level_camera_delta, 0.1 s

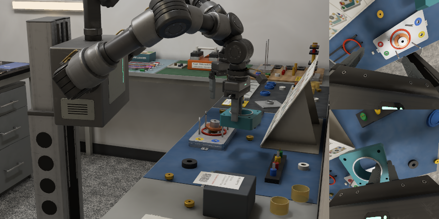R 227 426 1407, 0 100 -1, -48 -1 -88, 20. L 226 412 1648, 0 100 0, -91 0 -43, 106. Base. Camera 566, 0 28 96, 100 0 0

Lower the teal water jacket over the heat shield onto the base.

R477487554500494500491 L542501549500460500500 B500500500
